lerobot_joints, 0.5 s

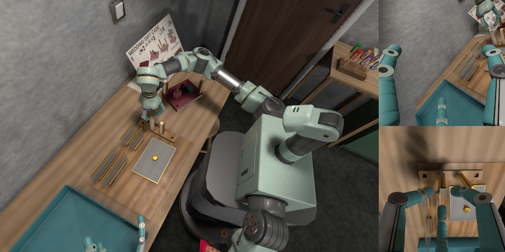R joints 92 31 -79 92 -133 127 60, 528 -154 164, 0 0 -100, -73 69 0, 36, tips 0 -26 147, 23 13 147, -23 13 147. L joints 19 46 32 119 -103 87 -142, 458 339 321, 68 -73 -7, -73 -68 -10, 142, tips 0 82 147, 71 -41 147, -71 -41 147. Torso joints 282. Camera 332 302 928, 1 -50 -86, -96 -24 13
{"right_j1.pos": 92.2, "right_j2.pos": 31.0, "right_j3.pos": -79.3, "right_j4.pos": 92.0, "right_j5.pos": -133.1, "right_j6.pos": 127.3, "right_j7.pos": 59.5, "right_grip.pos": 26, "right_thumb_x.pos": 0.0, "right_thumb_y.pos": -26.1, "right_thumb_z.pos": 146.6, "right_index_x.pos": 22.8, "right_index_y.pos": 12.9, "right_index_z.pos": 146.9, "right_middle_x.pos": -22.8, "right_middle_y.pos": 13.1, "right_middle_z.pos": 146.8, "left_j1.pos": 18.8, "left_j2.pos": 45.9, "left_j3.pos": 32.3, "left_j4.pos": 118.8, "left_j5.pos": -102.7, "left_j6.pos": 87.3, "left_j7.pos": -142.2, "left_grip.pos": 100, "left_thumb_x.pos": 0.0, "left_thumb_y.pos": 82.0, "left_thumb_z.pos": 146.6, "left_index_x.pos": 71.1, "left_index_y.pos": -41.0, "left_index_z.pos": 146.5, "left_middle_x.pos": -71.1, "left_middle_y.pos": -41.0, "left_middle_z.pos": 146.5, "t1.pos": 282.2}

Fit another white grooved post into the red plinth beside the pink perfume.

{"right_j1.pos": 91.4, "right_j2.pos": 31.0, "right_j3.pos": -79.2, "right_j4.pos": 92.3, "right_j5.pos": -133.3, "right_j6.pos": 126.6, "right_j7.pos": 59.7, "right_grip.pos": 26, "right_thumb_x.pos": 0.0, "right_thumb_y.pos": -26.2, "right_thumb_z.pos": 146.6, "right_index_x.pos": 22.9, "right_index_y.pos": 13.0, "right_index_z.pos": 146.9, "right_middle_x.pos": -23.3, "right_middle_y.pos": 12.9, "right_middle_z.pos": 146.8, "left_j1.pos": 18.8, "left_j2.pos": 45.9, "left_j3.pos": 32.3, "left_j4.pos": 118.8, "left_j5.pos": -102.7, "left_j6.pos": 87.3, "left_j7.pos": -142.2, "left_grip.pos": 100, "left_thumb_x.pos": 0.0, "left_thumb_y.pos": 82.0, "left_thumb_z.pos": 146.6, "left_index_x.pos": 71.1, "left_index_y.pos": -41.0, "left_index_z.pos": 146.5, "left_middle_x.pos": -71.1, "left_middle_y.pos": -41.0, "left_middle_z.pos": 146.5, "t1.pos": 282.2}
